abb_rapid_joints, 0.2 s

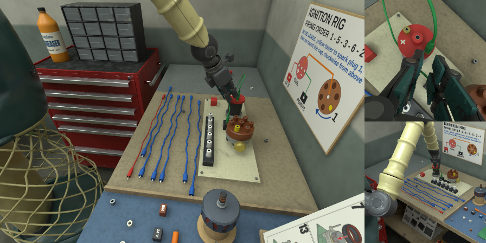R joints 137 11 0 97 -11 -6 -1, 907 -315 147, 54 2 -84, 2 -100 -2, 16. Torso joints 657. Base. Camera 507 -868 520, 27 75 -61, 94 -35 -1
MoveAbsJ [136.6,11.4,-0.1,97.2,-10.6,-6.4,-1.1], vmax, fine, tool0;
g_MoveTo 16.5;
Set_torso [656.9];
Set_base [0.0,0.0,0.0];

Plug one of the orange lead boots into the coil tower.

MoveAbsJ [140.9,13.3,-1.4,100.9,-9.1,-8.7,0.4], vmax, fine, tool0;
